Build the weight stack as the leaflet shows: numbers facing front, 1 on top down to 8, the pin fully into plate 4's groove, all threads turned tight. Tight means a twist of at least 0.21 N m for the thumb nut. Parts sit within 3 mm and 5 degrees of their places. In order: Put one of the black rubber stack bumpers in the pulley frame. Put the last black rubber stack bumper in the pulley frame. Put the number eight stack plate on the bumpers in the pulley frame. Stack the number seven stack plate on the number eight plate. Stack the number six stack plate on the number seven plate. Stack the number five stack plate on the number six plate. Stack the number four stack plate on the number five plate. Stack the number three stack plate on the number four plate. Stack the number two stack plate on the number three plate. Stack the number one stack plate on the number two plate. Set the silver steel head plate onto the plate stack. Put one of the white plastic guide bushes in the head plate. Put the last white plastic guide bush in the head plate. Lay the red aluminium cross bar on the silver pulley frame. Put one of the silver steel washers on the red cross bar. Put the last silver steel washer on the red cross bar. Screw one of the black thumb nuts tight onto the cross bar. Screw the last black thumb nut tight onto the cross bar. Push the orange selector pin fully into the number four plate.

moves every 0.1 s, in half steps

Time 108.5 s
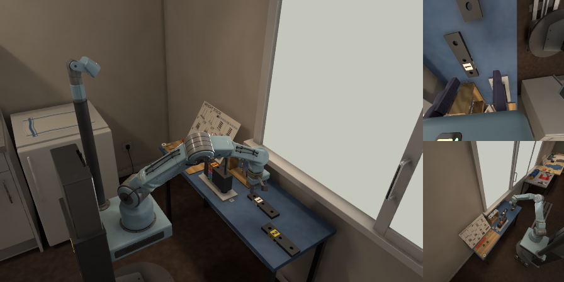C530 R557735528500600500417500444064e493649489

R552568428499498498500e540556460
R553568430
R553566430
R552568428
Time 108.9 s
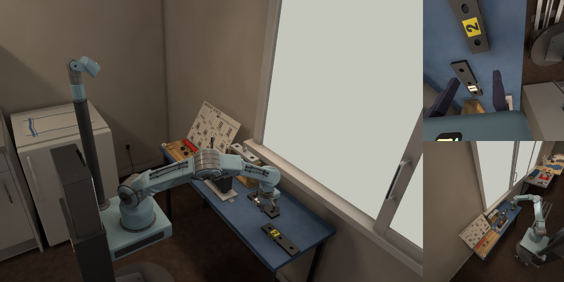C530 R569750512500600500417500444064e502662482

R553566430500500500500
R552566433
R549562436
R538548450
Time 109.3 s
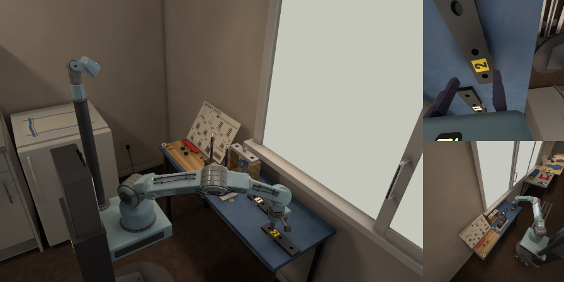C530 R580763498500600500417500444064e509676477

R526534463
R515518483
hold
hold
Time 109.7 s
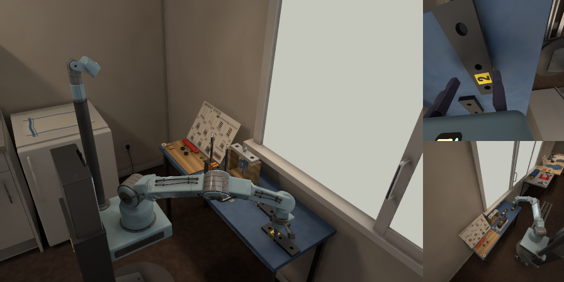C530 R583767495500600500417500444064e511682476

hold
R500514500
R500530500
R499538498e508526492
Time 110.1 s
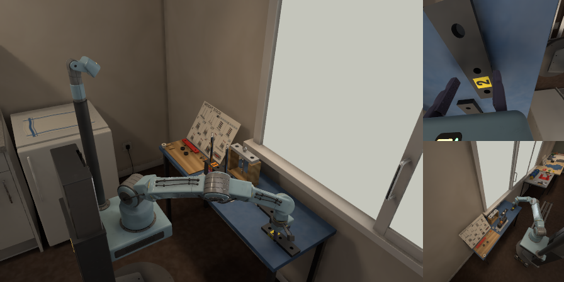C530 R583771495500600500417500444064e512683476

R500534500
R499532498
R501528502500500500492
R503518503
